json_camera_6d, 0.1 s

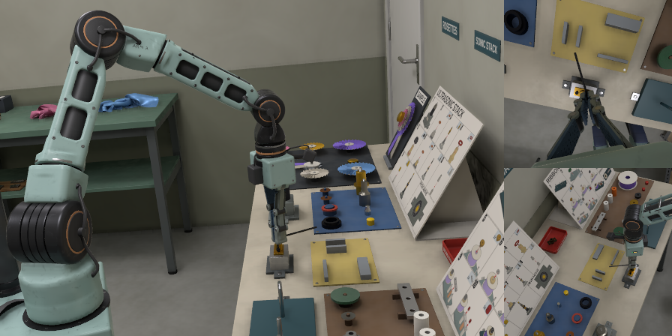R 58 142 1368, 10 94 32, 41 25 -87, 3. Base. Camera 646, -10 -94 -31
{"arm": {"position": [0.058, 0.142, 1.368], "rotation": [0.904, -0.220, 0.366, 0.415, 0.252, -0.874], "gripper": 0.003}, "base": [0.000, 0.000, 0.000]}

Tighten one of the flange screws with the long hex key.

{"arm": {"position": [0.058, 0.142, 1.368], "rotation": [0.906, -0.217, 0.362, 0.411, 0.255, -0.875], "gripper": 0.000}, "base": [0.000, 0.000, 0.000]}
